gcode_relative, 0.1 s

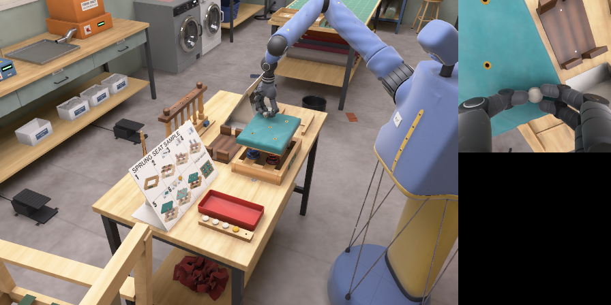R 643 -383 1067, 0 0 -100, 49 -87 0, 17, tips 0 -21 158, 15 18 160, -15 18 160. Base. Camera 960 1204 1992, -7 -81 -58, -100 8 0

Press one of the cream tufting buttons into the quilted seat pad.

G91 G1 X0.0 Y0.1 Z-3.8 A0.0 B0.0 C0.0 S1.7
